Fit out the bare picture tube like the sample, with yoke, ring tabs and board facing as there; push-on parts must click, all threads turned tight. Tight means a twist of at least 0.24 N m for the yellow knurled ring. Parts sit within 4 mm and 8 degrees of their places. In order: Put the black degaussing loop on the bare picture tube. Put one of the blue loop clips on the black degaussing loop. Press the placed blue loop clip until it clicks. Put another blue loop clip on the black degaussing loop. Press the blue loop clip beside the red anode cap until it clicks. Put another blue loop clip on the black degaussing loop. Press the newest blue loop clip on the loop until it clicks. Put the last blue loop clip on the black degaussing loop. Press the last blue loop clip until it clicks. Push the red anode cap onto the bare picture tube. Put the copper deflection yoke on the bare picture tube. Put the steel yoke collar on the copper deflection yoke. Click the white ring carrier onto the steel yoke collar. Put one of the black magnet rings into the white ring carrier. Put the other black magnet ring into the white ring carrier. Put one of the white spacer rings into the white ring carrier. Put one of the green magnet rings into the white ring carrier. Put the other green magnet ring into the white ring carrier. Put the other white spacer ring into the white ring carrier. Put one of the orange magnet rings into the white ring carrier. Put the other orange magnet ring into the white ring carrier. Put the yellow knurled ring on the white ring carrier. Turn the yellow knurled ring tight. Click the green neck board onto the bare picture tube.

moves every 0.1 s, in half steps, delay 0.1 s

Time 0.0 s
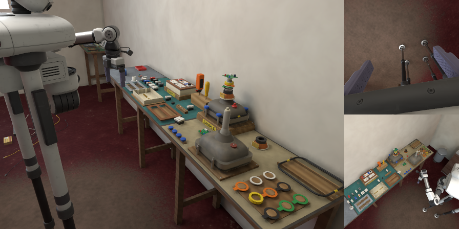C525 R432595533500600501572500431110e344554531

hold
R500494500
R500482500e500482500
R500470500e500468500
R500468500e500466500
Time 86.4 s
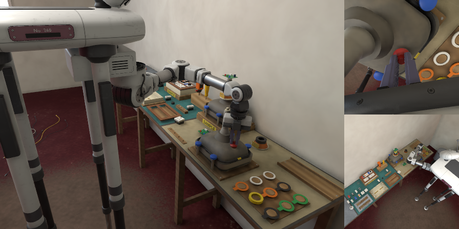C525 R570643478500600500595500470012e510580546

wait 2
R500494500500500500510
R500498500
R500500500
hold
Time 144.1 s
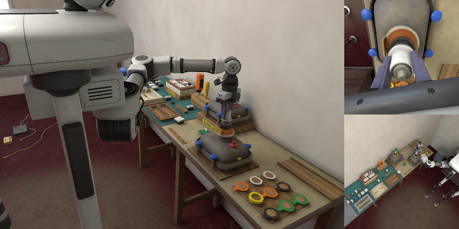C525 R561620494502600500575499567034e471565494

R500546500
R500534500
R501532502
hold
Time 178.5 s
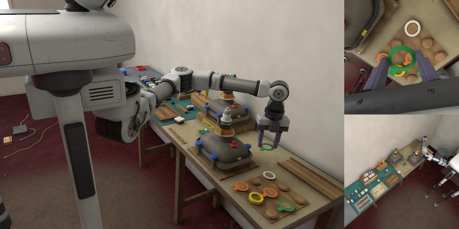C525 R594630458500600500599500489049e507571483

R433430578501488502500
R433432578501488502500
R433430578500486500500
R431430579498486501500
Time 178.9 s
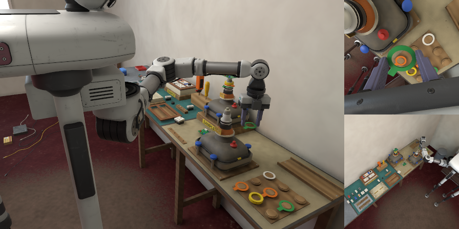C525 R579615474500600501600500499049e490564490

R435436577498488501500
R441464569501490502500
R452496555501490502500
R473526533
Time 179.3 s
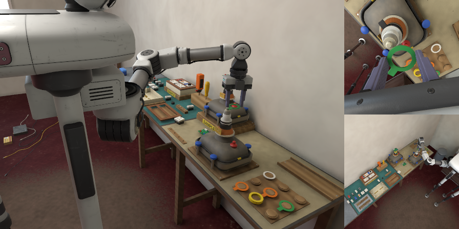C525 R565603490500600500600500508049e476558492

R493540511500498500500
R500530500
hold
hold
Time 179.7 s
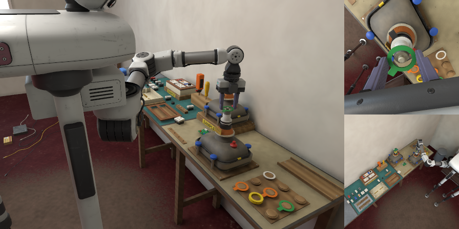C525 R561609494500600500599500510049e472561493

hold
R500512500
R501522502497502499500
R501526502
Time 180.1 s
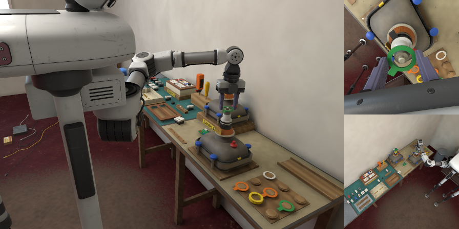C525 R561609494500600500599500510049e472562493

R500522500498504501500
R500516500500516500500
R500510500500530500500
R500506500500536500500
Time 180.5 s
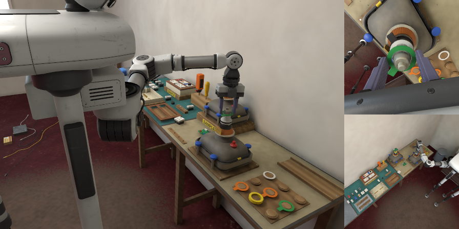C525 R561614494500600499600500505049e472565494

R502504499500536500500
R500502500502536499500
R500504500502536499500
R500514500500522500500
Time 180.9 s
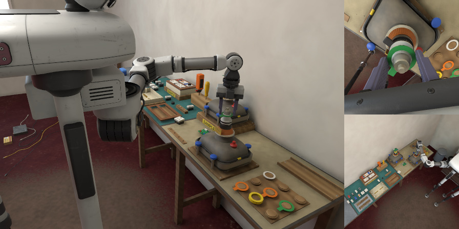C525 R561615494500600499598500478049e472566494

R500524500
R500528500
R500524500500500500510
R500514500500500500509
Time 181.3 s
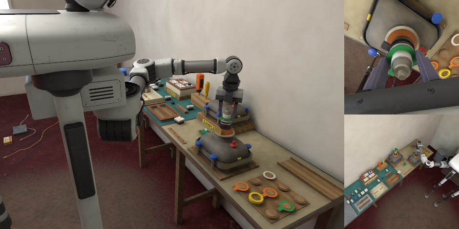C525 R561619494499600499595500468049e472569495

hold
R500502500
hold
hold
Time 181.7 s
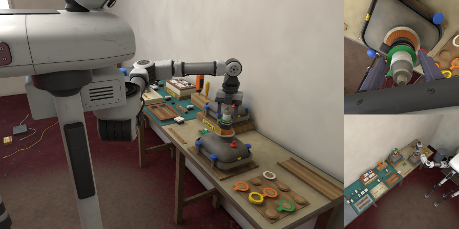C525 R561621494499600499595500468058e472569495

hold
R500478496
R501462486500500500504
R499472452
R497496418
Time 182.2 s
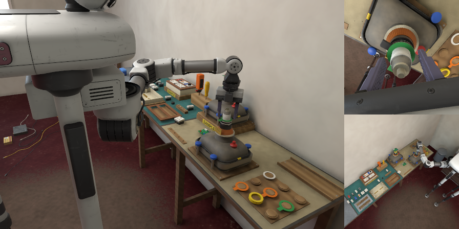C525 R561617493500600499595500469058e472567495

R496518397
R495530388
R499538386
R504538387500500500500
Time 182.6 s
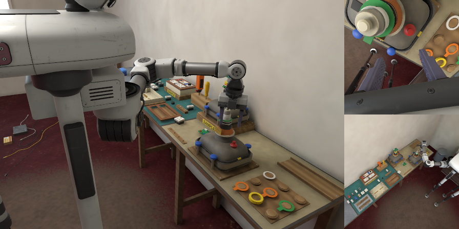C525 R561619476500600500595500468062e474567494

R515540390
R526540393
R544540399
R560540405
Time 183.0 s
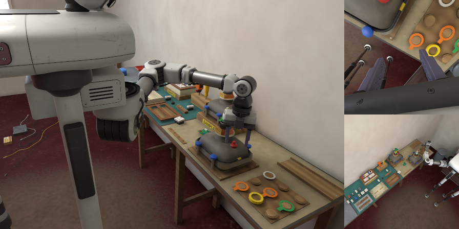C525 R564628449500600500595500468062e485569492

R574540418
R585540428
R592538435
R597538441
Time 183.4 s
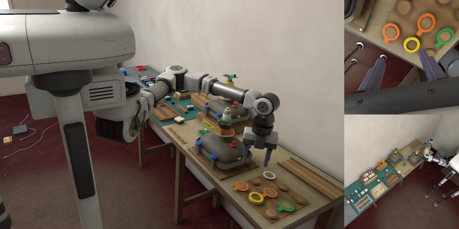C525 R580637431500600500595500468062e507573484

R598542445
R591550449
R570564462
R548576475
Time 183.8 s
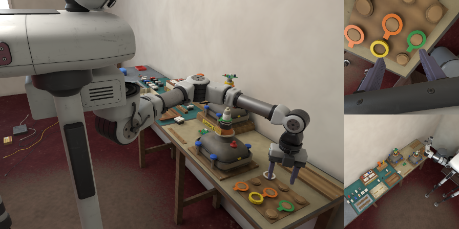C525 R597645420499600500595501468062e526579469

R526568489e520544476
R511550498
R503526501
hold
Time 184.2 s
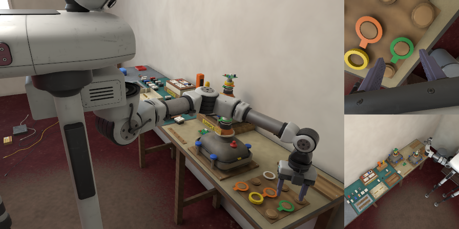C525 R606660415500600500595500468062e531587463

hold
hold
hold
hold
R500520500500498500500
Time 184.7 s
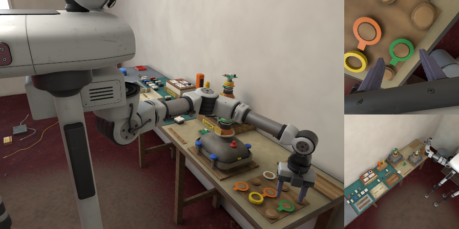C525 R606661415500600500595500468062e531588463

R500540500500496500500
R500546500
R500538500
R500522500
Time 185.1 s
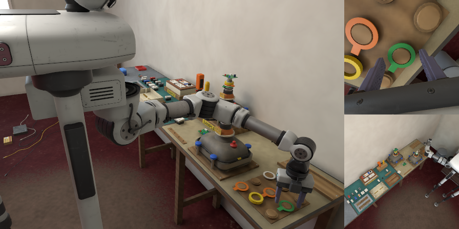C525 R606668415500600500595500470062e532591462

hold
hold
R500500500500500500476
hold
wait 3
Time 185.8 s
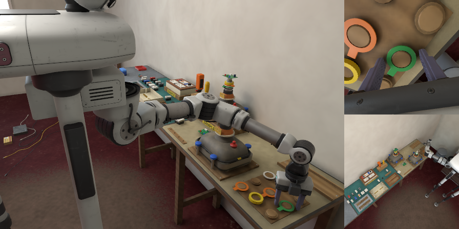C525 R606670415500600500595500470061e532592462

hold
hold
hold
R498476501
R496452505500498500500
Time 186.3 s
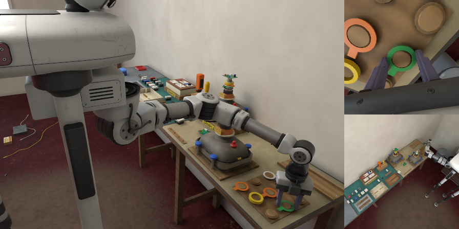C525 R606670415500600500595500470049e532592462

R487430524500496500500
R473422549500494500500
R461422571500490500500
R455426584501488502500
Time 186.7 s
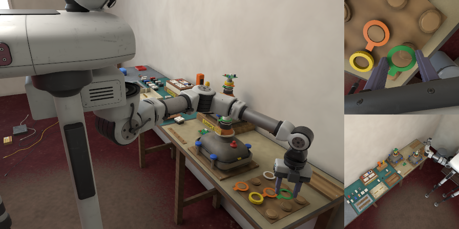C525 R603657420501600500596499472049e527585468

R451430588501486502500
R451430588501486502500
R451430588500488500500
R451430588500488500500
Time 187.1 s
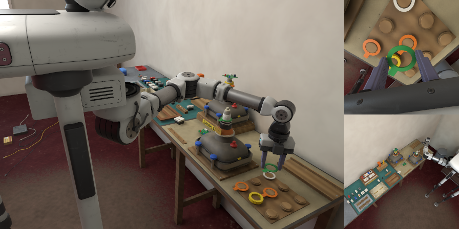C525 R593642439500600500598500482049e513576480

R451430588501486502500e428472536
R451430588499486503500e430474531
R451432588498488501500
R451432588500488500500
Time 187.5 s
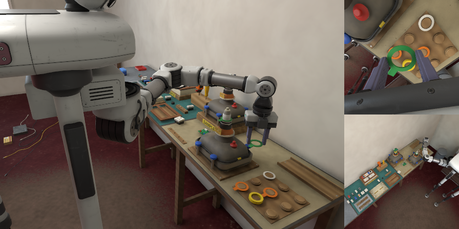C525 R582626457500600500600500492049e497569488

R452430587501488502500
R452430587501486502500
R451430588500486500500
R452436587500488500500
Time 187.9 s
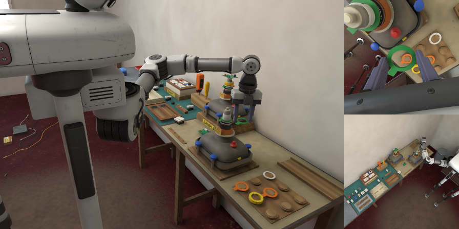C525 R571611476500600500600500501049e483562491

R458464577500490500500
R466498560501490502500
R481526535
R494538513
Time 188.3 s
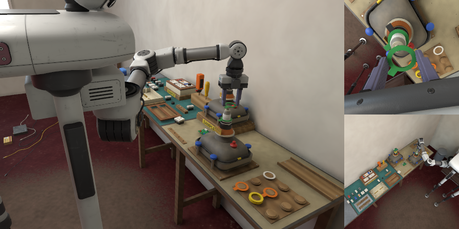C525 R562603492500600500600500510049e473559493

R501528502
R500510500
hold
hold
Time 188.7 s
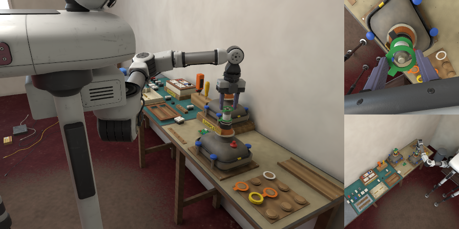C525 R561609494500600500599500510049e472562493

R502512499497500499500
R502522499497502499500
R500526500
R500524500499504498500
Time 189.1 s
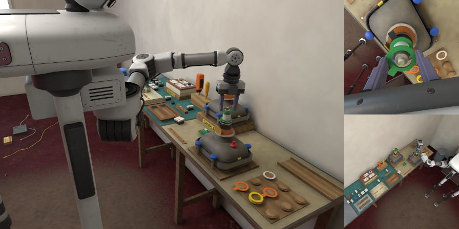C525 R561611494500600499600500510049e472563494

R500518500499516498500
R500512500500528500500
R500506500500536500500
R500504500500538500500
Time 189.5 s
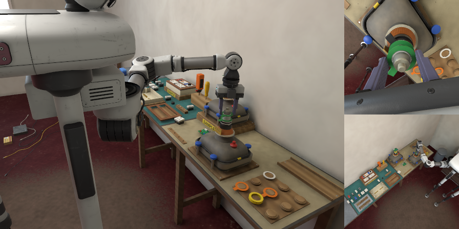C525 R561615494500600499600500498049e472566494

R500502500500538500500
R500504500500534500500
R500512500500522500500
R500520500
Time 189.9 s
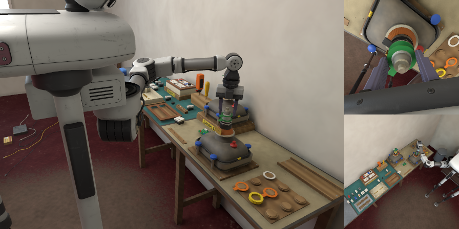C525 R561616494500600498596500471049e472567495

R500524500
R500522500500500500510
R500512500500500500509
R500504500
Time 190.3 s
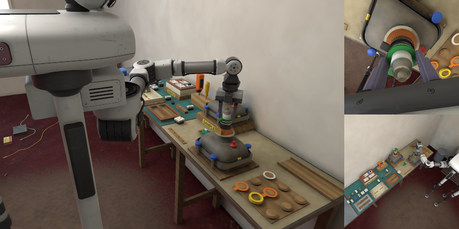C525 R561620494500600498595500468049e472570495

hold
hold
hold
hold
hold
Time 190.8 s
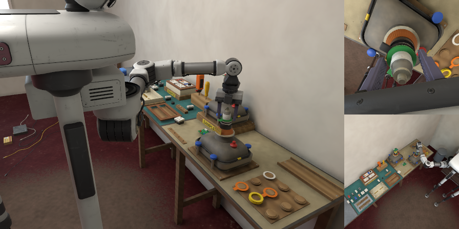C525 R561621494500600498595500468058e472570495

R500500500500500500480
hold
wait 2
R500500500500502500500
R500500500500508500500
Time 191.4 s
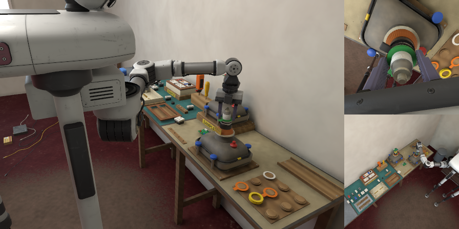C525 R561621494500600498595500468051e472570495

R500498500500512500500
R500498500500512500500
R500500500500512500500
R500500500500514500500
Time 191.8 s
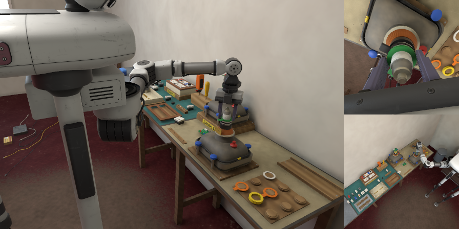C525 R561621494499600498592500461051e472570495

R500500500500514500500
R500502500500512500500
R500502500500510500510
R500500500500504500508
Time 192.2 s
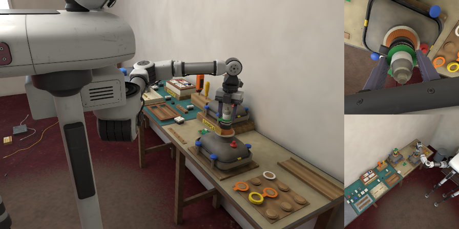C525 R561621494499600499588500452051e472570495

hold
hold
hold
hold
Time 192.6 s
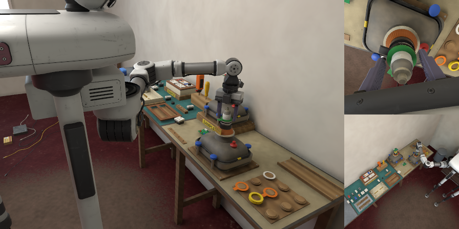C525 R561621494499600499587500451060e472570495

hold
hold
R500476500
R502448499
R505418490
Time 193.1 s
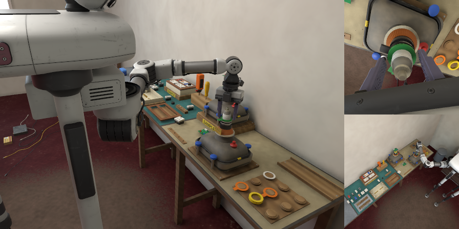C525 R561617494499600499587500451059e472569495

R512410474502502499500
R529450440
R543510413500504500500
R552558408
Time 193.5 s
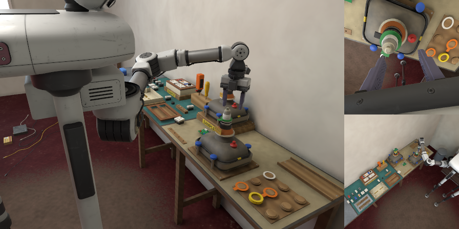C525 R566604485500600499587500450059e476561493

R555580417500502500500
R563586427500502500500
R571588436500504500500
R581588449
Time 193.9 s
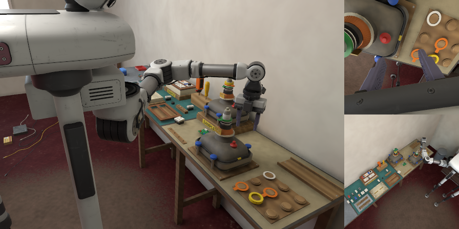C525 R579621468499600499586500448059e490567491

R588586460501502497500
R589586469501502497500
R585590474
R567596480500502500500
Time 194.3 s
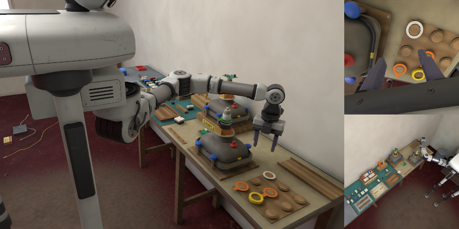C525 R595637461500600500585500447059e508577483

R547598488502502499500
R526582496
R510558501
R501530502499500498500
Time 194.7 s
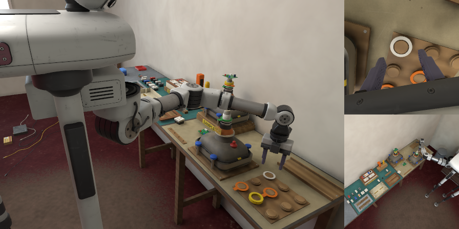C525 R606658458499600500584501446059e518587476

hold
R500500500
hold
R500504500
R500520500
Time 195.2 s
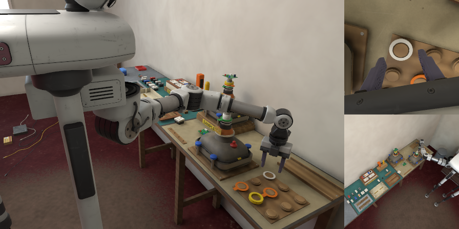C525 R606661458500600500584500446059e518589476

R499538503
R498544501
R500536500
R500520500
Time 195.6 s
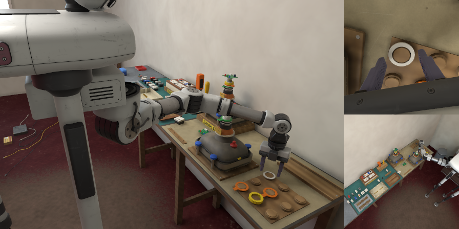C525 R605667458500600500584500446059e519592475

R500508500
hold
R500500500500500500478
hold
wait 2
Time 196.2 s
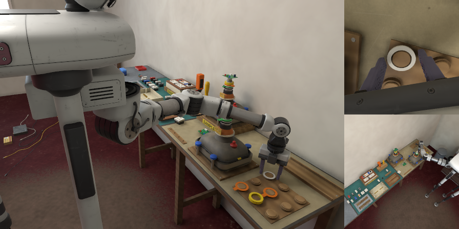C525 R606670458500600500584500446059e519594475

hold
hold
hold
hold
R500478500
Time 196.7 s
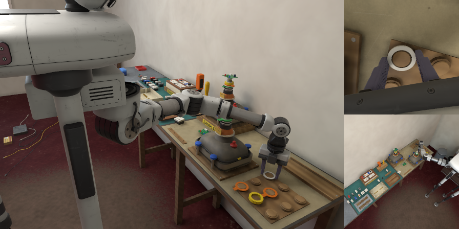C525 R606670458500600500584500446049e519594475

R500452500
R498424501
R496406505
R489394509500502500500
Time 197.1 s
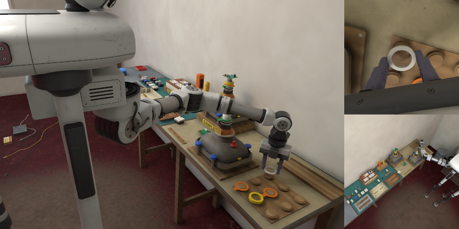C525 R606661458500600500584500446049e518589476

R482388516
R471390525500504500500
R460394534501504502500
R449402540499506503500
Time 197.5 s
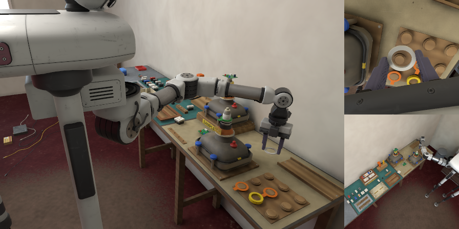C525 R602637461501600500583499444049e513576480

R442410547498506501500e443466530
R434422557500506500500e433470532
R428432562500508500500
R425438565500508500500
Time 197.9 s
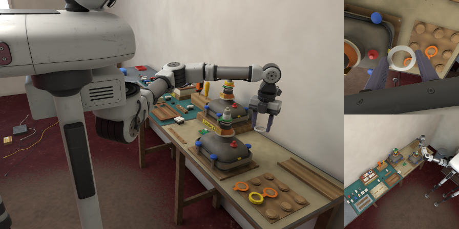C525 R589618471501600500581500441049e501568486

R422440564501508502500
R421444567501508502500
R423450566498508501500
R434480557498506501500
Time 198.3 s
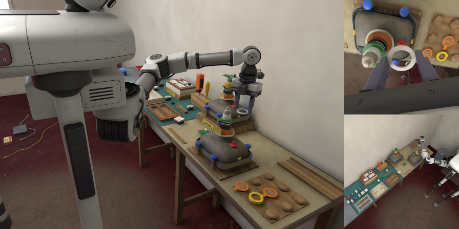C525 R573605485501600501577500436049e484562491

R450512542500506500500
R472536524
R491540508
R500526500
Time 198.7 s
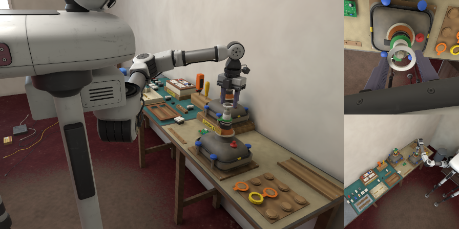C525 R561605494501600500574499433049e473563494

hold
hold
hold
hold
R500512500498500501500
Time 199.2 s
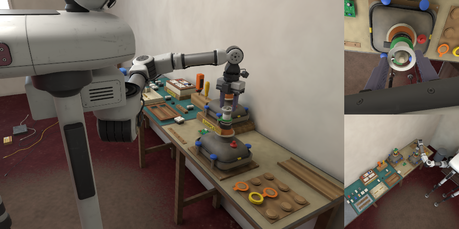C525 R561609494500600500574500433049e472565494

R500522500
R500526500498500501500
R500522500498498501500
R500516500500484500500
